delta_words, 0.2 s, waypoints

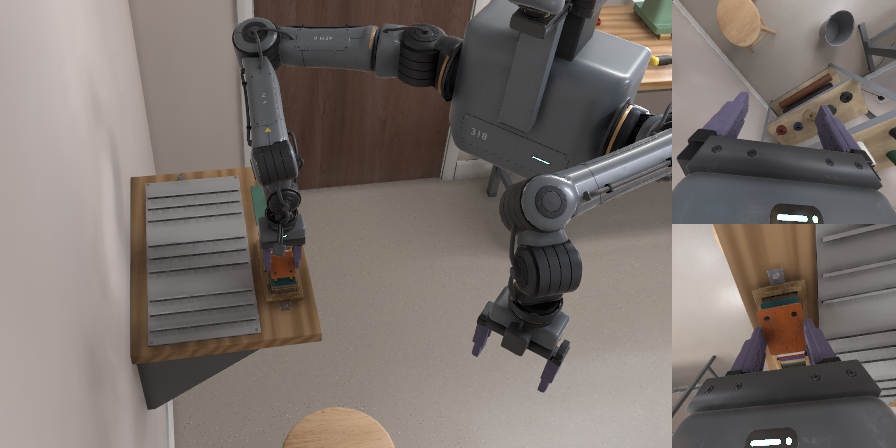R -60 1258 1125, 0 100 0, -98 0 -18, 53. L 299 918 640, 0 100 0, 83 0 -56, 94. Base. Camera 1331, 3 71 70, 100 -5 0

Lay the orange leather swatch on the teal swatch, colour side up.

R down 6 close 4 L right 0 B500500500
